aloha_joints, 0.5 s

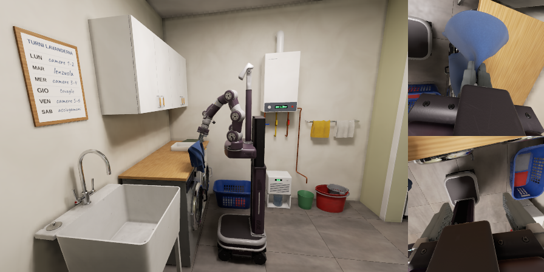R joints 7 -10 30 109 0 50 -8, 352 -228 1123, 1 0 -100, 1 -100 0, 94. L joints -25 -9 17 127 -31 36 141, 358 126 1133, 33 18 -93, 94 1 34, 7. Torso joints 774. Base. Camera 70 1630 1484, 16 -97 -19, -99 -16 -3
[-0.431, -0.166, 0.302, 2.216, -0.541, 0.623, 2.462, 0.08, 0.129, -0.173, 0.524, 1.901, -0.003, 0.881, -0.133, 1.00, 0.774, 0.000, 0.000, 0.000]

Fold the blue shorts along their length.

[-0.406, -0.029, 0.397, 2.177, -0.558, 0.504, 2.472, 0.05, 0.129, -0.173, 0.524, 1.901, -0.003, 0.882, -0.134, 1.00, 0.774, 0.000, 0.000, 0.000]
